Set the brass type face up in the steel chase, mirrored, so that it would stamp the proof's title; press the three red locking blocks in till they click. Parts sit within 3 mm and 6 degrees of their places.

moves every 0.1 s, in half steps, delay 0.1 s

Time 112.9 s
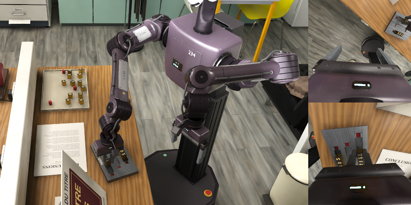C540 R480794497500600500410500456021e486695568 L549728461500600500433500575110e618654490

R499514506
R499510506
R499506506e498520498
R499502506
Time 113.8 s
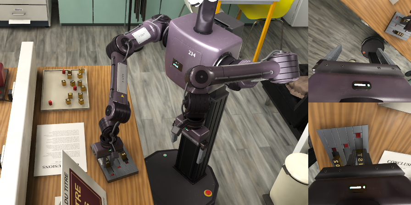C540 R480797498500600500410500456021e485698568 L549728461500600500433500575110e618654490

hold
R502498504
R502490504
R502480504
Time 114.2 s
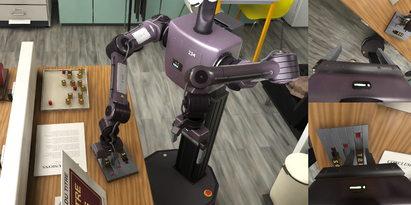C540 R480797498500600500410500456033e485697568 L549728461500600500433500575110e618654490

R499470508
R496466514500504500500
R488466533500512500500
R479472556500520500500
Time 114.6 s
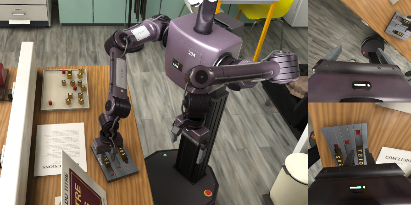C540 R479790501500600500409500459033e481692572 L549728461500600500433500575110e618654490

R466482583500528500500
R460492602500536500500
R457498612500540498500
R454498613500542498500
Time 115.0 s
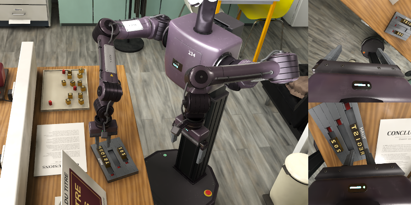C540 R472788518500600500402500480033e469689585 L549728461500600500433500575110e618654490

R454498613500542500500
R456500614502542500500
R456500616502542500500
R454498613500542500500e480498604
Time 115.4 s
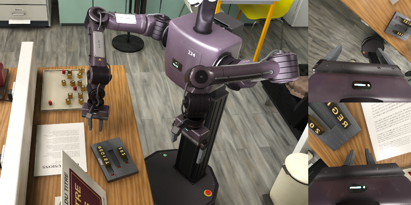C540 R460788546500600500401500517033e455690614 L549728461500600500433500575110e618654490

R454500613500542500500
R454500613500540500500
R454500615500540498500
R454498613502542498500
